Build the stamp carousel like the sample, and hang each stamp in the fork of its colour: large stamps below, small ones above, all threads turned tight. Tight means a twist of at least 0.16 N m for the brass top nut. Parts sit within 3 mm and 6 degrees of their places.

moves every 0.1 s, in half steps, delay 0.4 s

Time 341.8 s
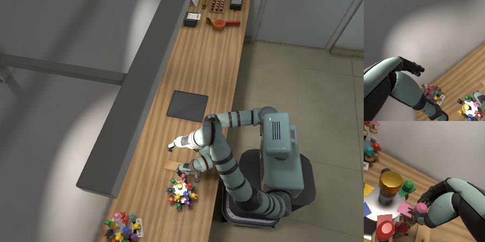C560 R482819346489597476410500543016t514524604i518553605m504552605e525796416 L489715341500600500599500489080t513510603i518411604m503410605e545721296

hold
hold
Rt500505499i500497500m500498499
Rt500502500i500499500m500499500
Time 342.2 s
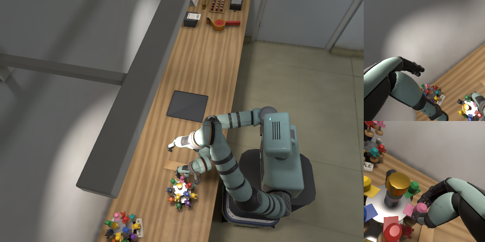C560 R481820344490596476408500539016t514524604i518553605m504552605e525798415 L489715341500600500599500489080t513510603i518411604m503410605e545721296

Rt500499500i500501500m500501500
Rt500499500m500501500
Rt500498500i500502500m500502500
Rt500498500i500503500m500503500
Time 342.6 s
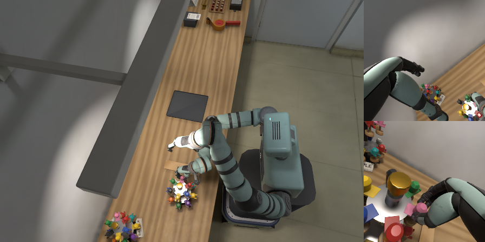C560 R481821344490596476408500539016t514524604i518553605m503553605e525798415 L489715341500600500599500489080t513510603i518411604m503410605e545721296

Rt500495500i500506500m500507500
R504494505
R508486516t499496500i500504500
R511476532t499498500m500502500
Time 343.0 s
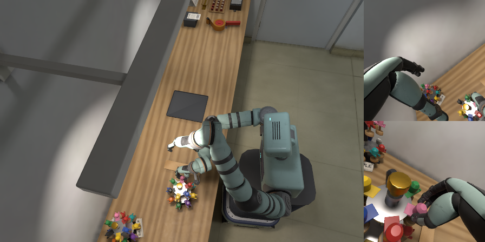C560 R481820344490596476408500539020t514522605i518555605m503555605e525798415 L489715341500600500599500489080t513510603i518411604m503410605e545721296

R518466553
R527458567
R536460574i499501500
R543462578e513478576
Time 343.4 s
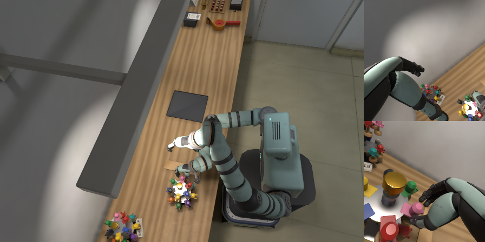C560 R482818347489596475408500539031t513517605i518561605m503561606e525797419 L489715341500600500599500489080t513510603i518411604m503410605e545721296

R547466575e518476572
R545472569
R539478554
R530484538e519462542
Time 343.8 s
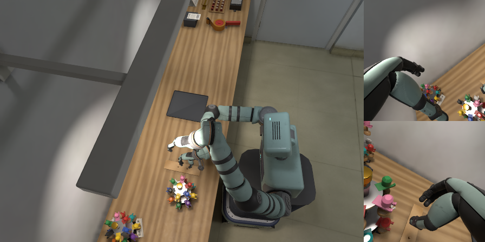C560 R487811361489596475408500539032t513517605i518561605m503562606e526793430 L489715342500600500599500489080t513510603i518411604m503410605e545721296

R516490522
R506494506
hold
hold
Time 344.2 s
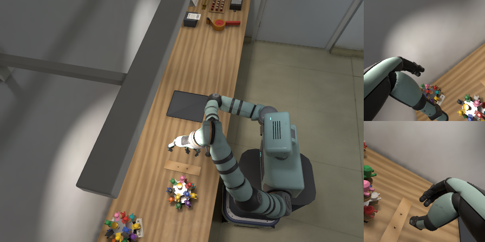C560 R497806375489596475408499539032t513517605i517562605m503562606e531785448 L489715342500600500599500489080t513510603i518411604m503410605e545721296

hold
hold
hold
hold
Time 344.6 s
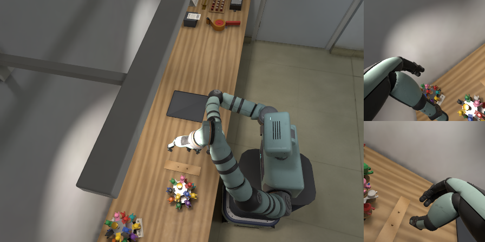C560 R497805376490596475408500539032t513517605i517562605m503562606e532783449 L489715342500600500599500489080t513510603i518411604m503410605e545721296

hold
hold
hold
hold
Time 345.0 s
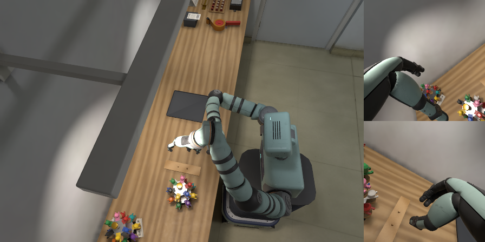C560 R497805376490596475408500539032t513517605i517562605m503562606e532783449 L489715342500600500599500489080t513510603i518411604m503410605e545721296

hold
hold
hold
hold
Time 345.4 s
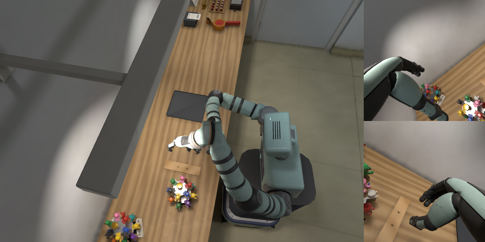C560 R497805376490596476408500539032t513517605i517562605m503562606e532783449 L489715342500600500599500489080t513510603i518411604m503410605e545721296

done
